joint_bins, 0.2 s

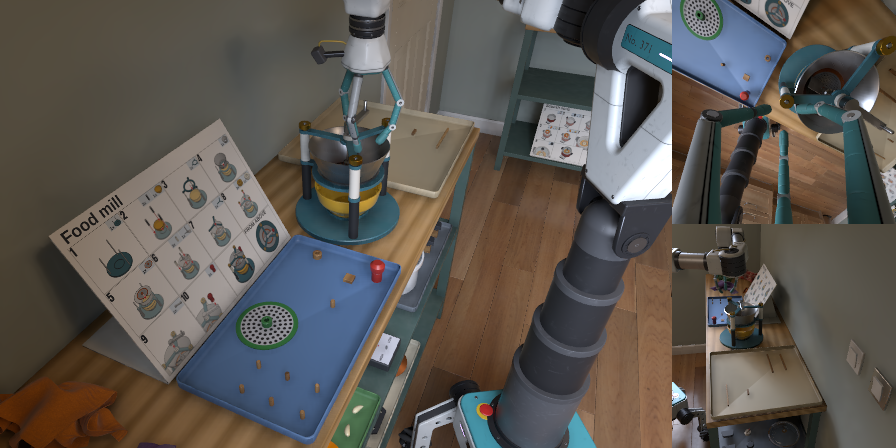R joints 96 60 -88 115 -85 98 -3, 407 -227 259, -2 -4 -100, -52 -85 5, 44, tips 0 -28 199, 25 14 199, -25 14 199. Torso joints 454. Base. Camera 574 624 717, -11 -79 -61, -99 13 1

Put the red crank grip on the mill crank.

119 110 125 131 119 118 149 64 128 128 128 128 128 128 128 128 128 128 128 128 128
